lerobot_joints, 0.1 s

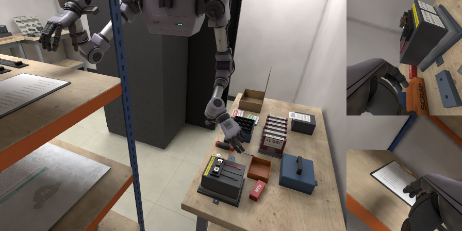R joints 38 23 123 -155 107 -170, 536 -224 543, 26 -1 -97, 97 5 25, 96, tips 15 -12 123, 26 105 124, 5 106 125, -16 106 122, -40 102 103. L joints -27 9 90 -61 -49 54, 285 451 95, -11 62 -78, -92 -36 -16, 46, tips 15 -16 124, 23 -77 125, 5 -77 125, -11 -40 66, -27 -38 59. Torso joints 749. Base. Camera 1144 476 755, -79 -33 -52, -39 92 0
{"right_j1.pos": 38.4, "right_j2.pos": 23.1, "right_j3.pos": 122.8, "right_j4.pos": -155.2, "right_j5.pos": 106.5, "right_j6.pos": -169.8, "right_grip.pos": 100, "right_thumb_x.pos": 15.0, "right_thumb_y.pos": -12.0, "right_thumb_z.pos": 123.1, "right_index_x.pos": 25.9, "right_index_y.pos": 105.4, "right_index_z.pos": 124.4, "right_middle_x.pos": 5.0, "right_middle_y.pos": 106.3, "right_middle_z.pos": 125.3, "right_ring_x.pos": -16.1, "right_ring_y.pos": 106.2, "right_ring_z.pos": 121.7, "right_little_x.pos": -39.7, "right_little_y.pos": 102.0, "right_little_z.pos": 103.2, "left_j1.pos": -26.5, "left_j2.pos": 9.1, "left_j3.pos": 89.6, "left_j4.pos": -60.9, "left_j5.pos": -48.9, "left_j6.pos": 54.3, "left_grip.pos": 48, "left_thumb_x.pos": 15.2, "left_thumb_y.pos": -16.0, "left_thumb_z.pos": 124.2, "left_index_x.pos": 23.2, "left_index_y.pos": -77.4, "left_index_z.pos": 125.5, "left_middle_x.pos": 5.0, "left_middle_y.pos": -77.4, "left_middle_z.pos": 125.3, "left_ring_x.pos": -11.3, "left_ring_y.pos": -40.3, "left_ring_z.pos": 66.1, "left_little_x.pos": -27.1, "left_little_y.pos": -37.7, "left_little_z.pos": 59.2, "t1.pos": 748.9, "forward.pos": 0.0, "left.pos": 0.0, "turn_left.pos": 0.0}

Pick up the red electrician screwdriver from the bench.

{"right_j1.pos": 38.3, "right_j2.pos": 23.1, "right_j3.pos": 122.8, "right_j4.pos": -155.2, "right_j5.pos": 106.5, "right_j6.pos": -169.8, "right_grip.pos": 100, "right_thumb_x.pos": 15.0, "right_thumb_y.pos": -12.0, "right_thumb_z.pos": 123.1, "right_index_x.pos": 25.9, "right_index_y.pos": 105.4, "right_index_z.pos": 124.4, "right_middle_x.pos": 5.0, "right_middle_y.pos": 106.3, "right_middle_z.pos": 125.3, "right_ring_x.pos": -16.1, "right_ring_y.pos": 106.2, "right_ring_z.pos": 121.8, "right_little_x.pos": -39.7, "right_little_y.pos": 102.0, "right_little_z.pos": 103.2, "left_j1.pos": -32.9, "left_j2.pos": 5.3, "left_j3.pos": 88.6, "left_j4.pos": -76.3, "left_j5.pos": -42.9, "left_j6.pos": 54.2, "left_grip.pos": 48, "left_thumb_x.pos": 15.1, "left_thumb_y.pos": -15.8, "left_thumb_z.pos": 124.3, "left_index_x.pos": 23.3, "left_index_y.pos": -77.4, "left_index_z.pos": 125.2, "left_middle_x.pos": 5.0, "left_middle_y.pos": -77.5, "left_middle_z.pos": 125.2, "left_ring_x.pos": -11.4, "left_ring_y.pos": -40.4, "left_ring_z.pos": 65.6, "left_little_x.pos": -27.4, "left_little_y.pos": -37.9, "left_little_z.pos": 59.0, "t1.pos": 748.9, "forward.pos": -0.1, "left.pos": 0.0, "turn_left.pos": 0.0}
